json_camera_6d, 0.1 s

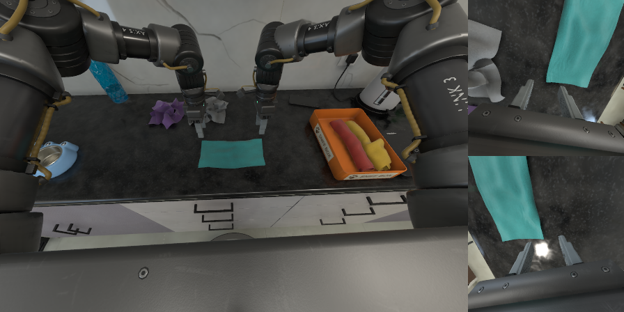R 105 -118 626, -1 67 74, -10 -74 67, 50. L -127 -104 616, 2 65 76, 0 76 -65, 50. Base. Head -3 56. Camera 521, 0 -56 -83
{"right": {"position": [0.105, -0.118, 0.626], "rotation": [-0.995, 0.068, -0.076, -0.102, -0.737, 0.668], "gripper": 0.050}, "left": {"position": [-0.127, -0.104, 0.616], "rotation": [1.000, -0.008, -0.016, -0.005, 0.760, -0.650], "gripper": 0.050}, "base": [0.000, 0.000, 0.000], "head": [-0.054, 0.979]}

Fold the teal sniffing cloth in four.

{"right": {"position": [0.103, -0.119, 0.624], "rotation": [-0.974, 0.130, -0.183, -0.220, -0.715, 0.664], "gripper": 0.053}, "left": {"position": [-0.124, -0.092, 0.607], "rotation": [0.990, 0.073, -0.118, -0.130, 0.788, -0.602], "gripper": 0.053}, "base": [0.000, 0.000, 0.000], "head": [-0.054, 0.979]}
